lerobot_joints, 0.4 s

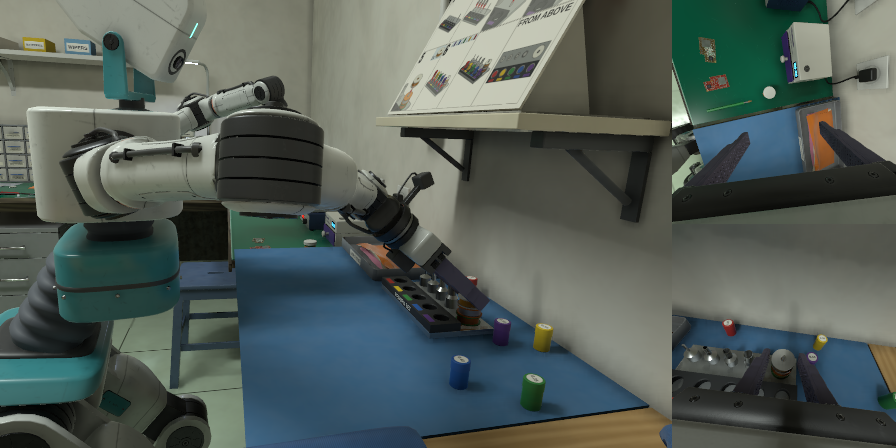R joints 109 63 -117 119 -138 60 81, 587 -317 62, 76 -11 -64, -14 -99 0, 51. L joints 121 56 -96 116 97 -87 -38, 465 222 169, 37 -5 -93, 92 -13 37, 128. Torso joints 207. Base. Camera 111 -880 326, 37 91 -21, 93 -37 4
{"right_j1.pos": 108.8, "right_j2.pos": 63.4, "right_j3.pos": -116.7, "right_j4.pos": 118.8, "right_j5.pos": -138.2, "right_j6.pos": 60.3, "right_j7.pos": 80.9, "right_grip.pos": 40, "left_j1.pos": 121.1, "left_j2.pos": 55.8, "left_j3.pos": -95.8, "left_j4.pos": 116.3, "left_j5.pos": 97.1, "left_j6.pos": -86.7, "left_j7.pos": -37.6, "left_grip.pos": 100, "t1.pos": 207.5, "forward.pos": 0.0, "left.pos": 0.0, "turn_left.pos": 0.0}

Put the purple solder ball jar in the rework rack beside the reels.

{"right_j1.pos": 111.7, "right_j2.pos": 66.4, "right_j3.pos": -115.1, "right_j4.pos": 124.1, "right_j5.pos": -135.5, "right_j6.pos": 64.3, "right_j7.pos": 79.4, "right_grip.pos": 40, "left_j1.pos": 121.1, "left_j2.pos": 55.8, "left_j3.pos": -95.8, "left_j4.pos": 116.3, "left_j5.pos": 97.1, "left_j6.pos": -86.7, "left_j7.pos": -37.6, "left_grip.pos": 100, "t1.pos": 207.5, "forward.pos": 0.0, "left.pos": 0.0, "turn_left.pos": 0.0}
